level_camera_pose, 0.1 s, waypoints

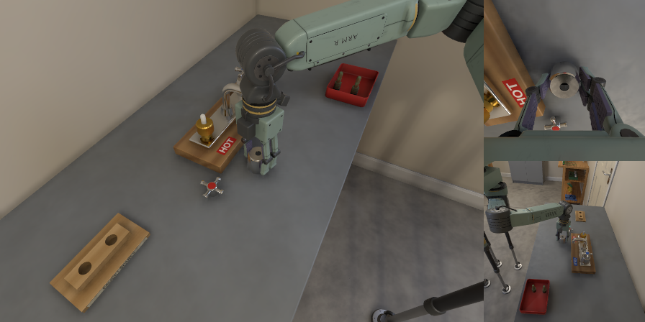R 22 452 387, 0 100 0, 71 0 -71, 51. Base. Camera 1243, -3 77 64, 100 3 0
R506613347500600500571500429051 B500500500

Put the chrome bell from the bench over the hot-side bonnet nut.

R503602348500600500571500429042
